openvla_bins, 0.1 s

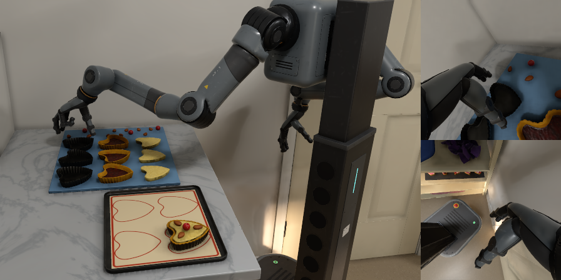R 340 18 1697, 34 94 -3, -77 30 56, 96, tips 17 -13 122, 29 106 123, 6 107 125, -18 107 121. L -452 -32 1448, -2 93 38, 98 10 -19, 96, tips 17 13 122, 29 -106 123, 6 -107 125, -13 -40 67. Base. Camera 1432, 4 -92 -38

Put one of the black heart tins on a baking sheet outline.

128 128 128 128 128 128 255 128 128 128 128 128 128 128 128 128 128 128 128 128 130 129 128 128 128 255 128 128 128 128 128 128 128 128 128 128 128 128 128 128 128
